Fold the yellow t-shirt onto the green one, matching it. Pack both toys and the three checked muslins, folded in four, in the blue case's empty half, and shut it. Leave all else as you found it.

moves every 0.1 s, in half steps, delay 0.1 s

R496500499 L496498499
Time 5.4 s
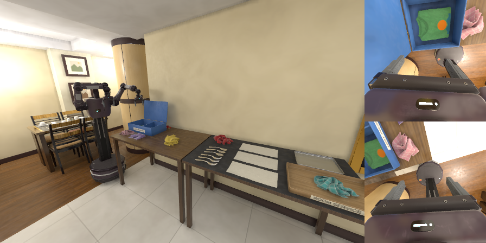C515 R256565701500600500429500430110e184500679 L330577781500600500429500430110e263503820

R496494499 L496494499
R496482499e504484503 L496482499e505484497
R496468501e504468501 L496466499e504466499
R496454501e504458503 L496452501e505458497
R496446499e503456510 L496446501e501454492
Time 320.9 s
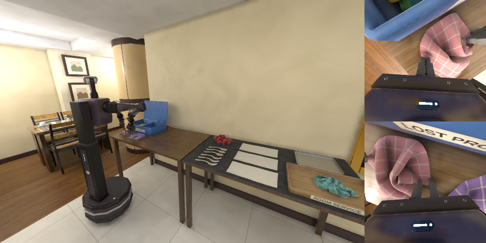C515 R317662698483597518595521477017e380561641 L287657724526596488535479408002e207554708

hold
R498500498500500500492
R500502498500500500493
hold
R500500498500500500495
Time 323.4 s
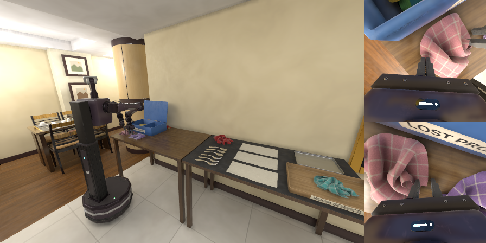C515 R317662698499599513597504476028e371560650 L287657724526596488535479408002e207554708

hold
hold
R500502498501500506496
R500502498502500512500
R501502496503500510500
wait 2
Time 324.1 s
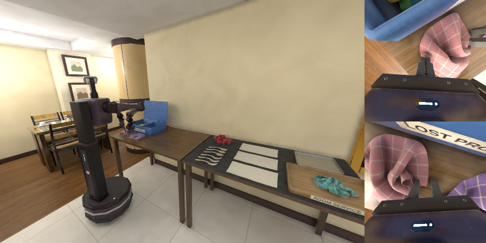C515 R317663698493599515597511477024e374560647 L287657724526596488535479408002e207554708

hold
hold
hold
R500500498500500500489
Re493498505
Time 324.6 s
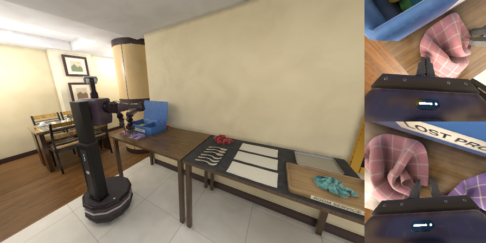C515 R317663698493599514597510477013e374561647 L287657724526596488535479408002e207554708

R500500498
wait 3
R500500498500500500493
R500500498500500500493
R500500498500500500493
hold
hold
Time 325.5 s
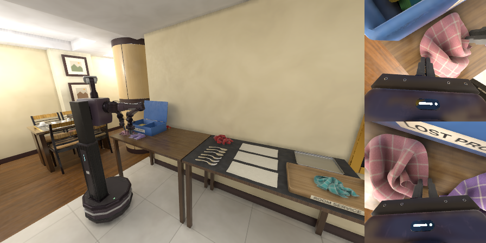C515 R317663698493599514597510476012e374560647 L287657724526596488535479408002e207554708

hold
R500500498500500500495
hold
hold
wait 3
R501488496 L500494498
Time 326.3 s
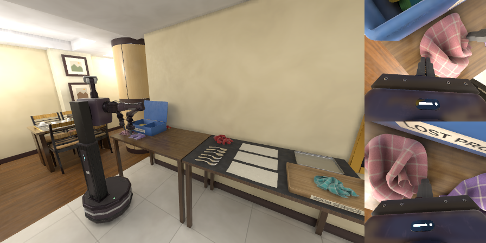C515 R317663698493599514597510476000e374560647 L287657724526596488535479408002e207554708

R501476496 L498490498
R500470498 L498486498
R503470496 L501486496
R502470498 L501488496
R500472498 L498490498
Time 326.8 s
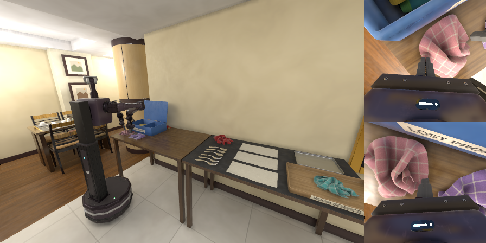C515 R318656697493599514597510476000e376556646 L287655724526596488535479408002e206553708

R501482496
Re497490504 L500496498
hold
hold
hold
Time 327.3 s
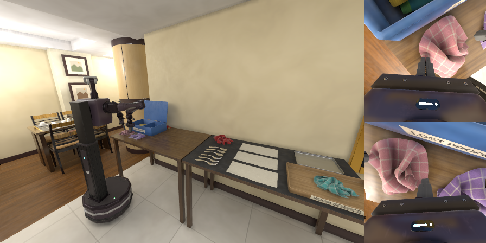C515 R318654697493599514597510476000e376554646 L287654725526596488535479408002e206553708

R500500498
L501500496
R500500498
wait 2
R500528502489500490500
R499554504478500483500
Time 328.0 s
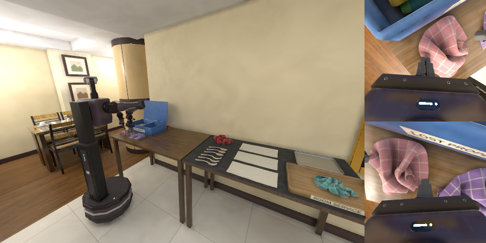C515 R318656698496599511597507476000e373556649 L287654724526596488535480408002e206553708

R496542501484498488500
R498518500
R501510496
R503508494 L503496494
R505504493
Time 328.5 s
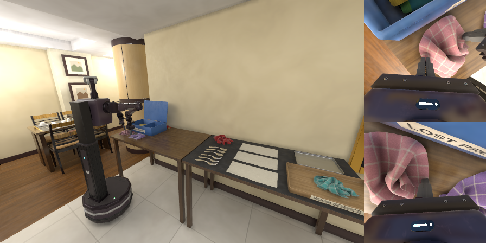C515 R317663698501600503597500477000e366559653 L287654724526596488535479408002e206553708

R510504489
R512504487
R514504486
R514504484
R512504485
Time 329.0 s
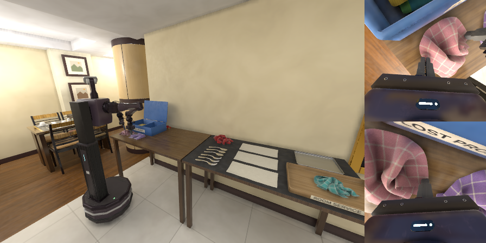C515 R320663696501600504597500477000e369559651 L287654724526596488535479408002e206553708

R512504485
R512504485
R510504489
hold
hold
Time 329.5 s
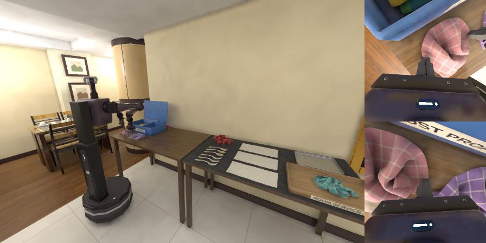C515 R321663694501600504597500477000e371559650 L287654724526596488535479408002e206553708

hold
R505494497500502500516
R505486497500502500532
R502480500e495484505
R500480500e495482505
R500486500e498494502
hold
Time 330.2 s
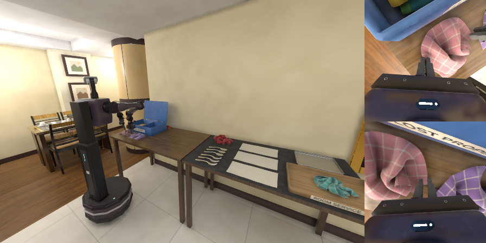C515 R322659694501600503597500476025e371556650 L287654724526596488535479408002e206553708

hold
R501500496
hold
hold
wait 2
R502492500500484500500
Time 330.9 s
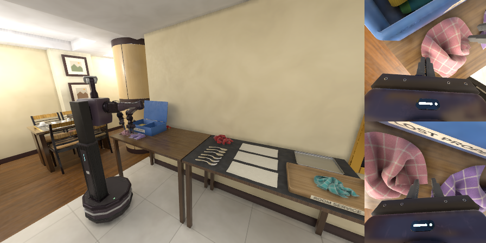C515 R322659694501600503597500476032e372556649 L287654724526596488535479408002e206552708

R502486502502470500500
R502484500504466501500
R502484500502466498500
R504484501502466498500
R502484500502468500500
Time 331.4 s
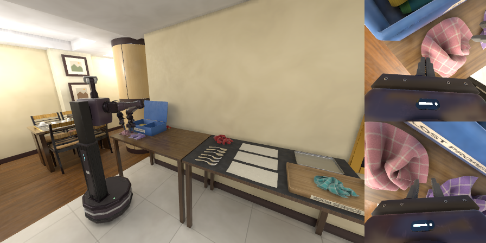C515 R322656695500600505600500504032e373552649 L287654724526596488535479408002e206552708

R502484500502468500500
R502484500502466500500e502480498
R502492500502466500500e500482500
R502498500500468500500e495490503
R500502500498468500500
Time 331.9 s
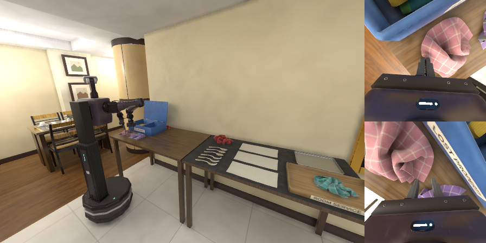C515 R323653696498600506593500536032e373548648 L287654724526596488535479408002e206552708

R500504500498468498500
R500504500500468498500
R498502500500468500500
R500502500498468500500
R500504500498468498500
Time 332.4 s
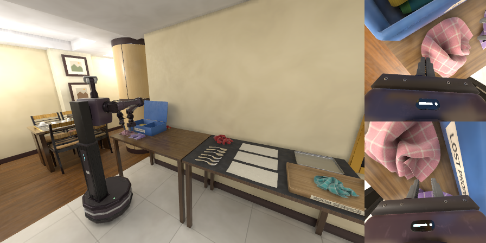C515 R323654697497600504578500563032e371547650 L287654724526596488535479408002e206552708

R500504498500468498500e485490510
R500502498500468500500
R500502500498468500500
R500502498498468498500
R502504498500468498500
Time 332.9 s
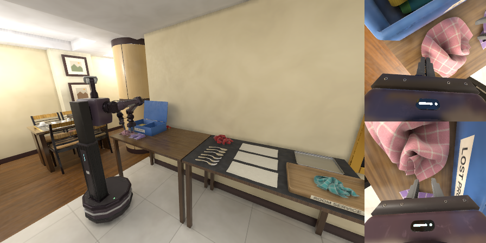C515 R323655697497600502554500584032e368544652 L287654724526596488535479408002e206552708

R500502500500470500500
R500502500498468500500
R502504500498470498500
R500512498500482498500
R500518498
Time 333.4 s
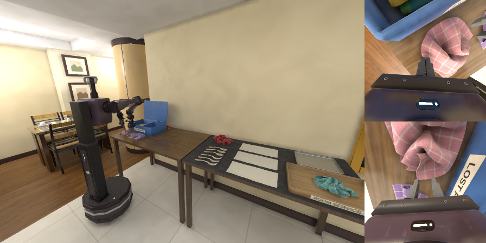C515 R323657698498600500528500596032e366544653 L287654724526596488535479408002e206552708

R500522498
R500522498
R501522496
R500518498e493512505
R500510498e493502505
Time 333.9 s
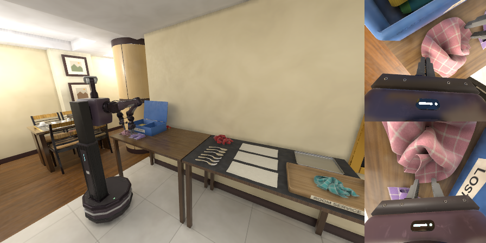C515 R323663698499600500527500596032e364547655 L287654724526596488535479408002e206553708

R501504496
hold
hold
R501504496500500500490
R501504496500500500490
R501504496500500500490
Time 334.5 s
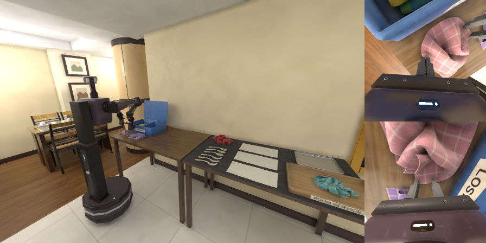C515 R323663698499600501527500596032e364547655 L287654724526596488535479408002e206552708

hold
R501504496500500500490
R501504496500500502493
hold
hold
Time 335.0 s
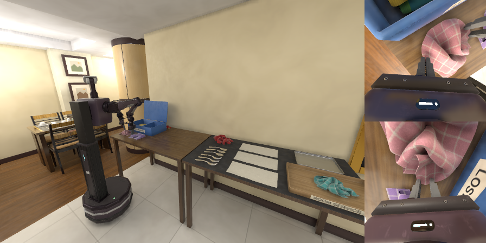C515 R323663698498600501527500596014e364547655 L287654724526596488535479408002e206552708

R501504494500500500504
hold
hold
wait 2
R501504496498500500491
R501504496498500500491
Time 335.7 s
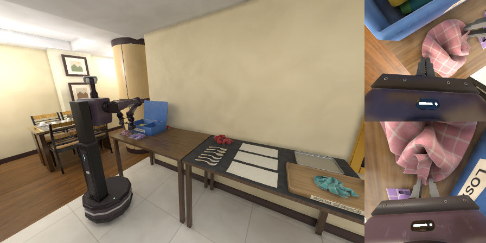C515 R323663698498600501527500596018e364547655 L287654724526596488535479408002e206552708

R501504496500500500491
hold
R501504494500500500495
hold
hold
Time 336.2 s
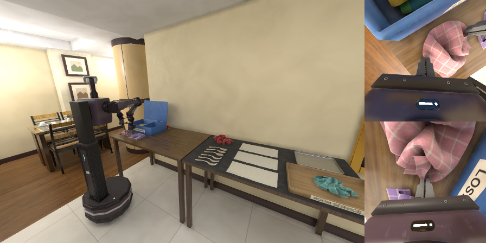C515 R323663698498600501527500596002e364547655 L287654724526596488535479408002e206552708

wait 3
R501470494500490500500 L499474496505510505500
R501436492500478500500 L495450495511520510500
R503418494500472500500 L495440495512522514500
R501422492500472500500 L495444493512520514500
R501434492500472500500e498448488 L495450493509520509500
